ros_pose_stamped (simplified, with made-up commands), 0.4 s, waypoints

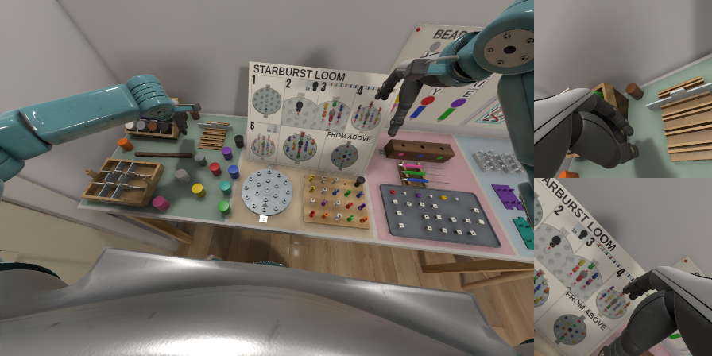R 495 -222 261, 0 0 -100, 100 0 0, 96, tips 15 -12 123, 21 106 124, 4 106 125. L 553 342 87, 0 2 -100, -87 -49 -1, 13, tips 15 -33 125, 22 -61 126, 4 -61 126. Base. Camera 139 7 532, 49 6 -87, 11 -99 0
right_pose: {position: {x: 0.4949, y: -0.2223, z: 0.2606}, orientation: {x: 0.707, y: 0.707, z: 0.000, w: 0.000}}
right_gripper: {position: 0.0960}
right_thumb: {thumb_x: 0.0151, thumb_y: -0.0120, thumb_z: 0.1231}
right_index: {index_x: 0.0212, index_y: 0.1056, index_z: 0.1243}
right_middle: {middle_x: 0.0041, middle_y: 0.1063, middle_z: 0.1253}
left_pose: {position: {x: 0.5535, y: 0.3424, z: 0.0870}, orientation: {x: -0.862, y: 0.507, z: 0.006, w: 0.008}}
left_gripper: {position: 0.0126}
left_thumb: {thumb_x: 0.0145, thumb_y: -0.0333, thumb_z: 0.1247}
left_index: {index_x: 0.0217, index_y: -0.0609, index_z: 0.1259}
left_middle: {middle_x: 0.0039, middle_y: -0.0609, middle_z: 0.1256}
base: {forward: 0.0000, left: 0.0000, turn_left: 0.000}

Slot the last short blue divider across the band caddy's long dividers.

right_pose: {position: {x: 0.4949, y: -0.2221, z: 0.2607}, orientation: {x: 0.707, y: 0.707, z: 0.000, w: 0.000}}
right_thumb: {thumb_x: 0.0150, thumb_y: -0.0120, thumb_z: 0.1231}
left_pose: {position: {x: 0.6351, y: 0.2723, z: 0.0688}, orientation: {x: -0.715, y: 0.699, z: 0.000, w: -0.001}}
left_gripper: {position: 0.0124}
left_thumb: {thumb_x: 0.0147, thumb_y: -0.0341, thumb_z: 0.1247}
left_index: {index_x: 0.0217, index_y: -0.0610, index_z: 0.1259}
left_middle: {middle_x: 0.0039, middle_y: -0.0610, middle_z: 0.1256}
base: {forward: 0.0000, left: 0.0001, turn_left: 0.000}
